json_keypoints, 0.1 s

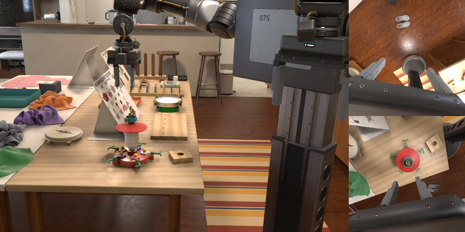R 398 -456 318, 0 0 -100, -60 80 0, 46. L 544 294 429, 0 0 -100, 0 -100 0, 110. Base. Camera 1126 558 597, -66 -69 -31, -72 69 2
{"right": {"points": [397.7, -456.5, 437.7, 417.8, -482.6, 317.7, 378.4, -429.8, 317.7]}, "left": {"points": [543.5, 294.0, 549.4, 543.5, 229.0, 429.4, 543.5, 359.0, 429.4]}, "base": [0.0, 0.0, 0.000]}

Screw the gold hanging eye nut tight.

{"right": {"points": [410.0, -454.8, 440.4, 430.0, -480.7, 320.3, 390.6, -428.0, 320.4]}, "left": {"points": [544.0, 293.4, 549.3, 544.0, 228.4, 429.3, 544.0, 358.4, 429.3]}}
